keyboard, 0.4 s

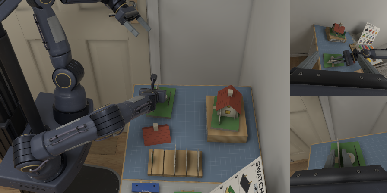R -23 1277 1206, 15 58 80, 98 0 -18, 19. L -73 1042 1345, 65 48 -59, -41 -43 -80, 110. Base. Camera 2136, -4 74 68, 100 6 0

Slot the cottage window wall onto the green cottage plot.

R> r30 s15 z3
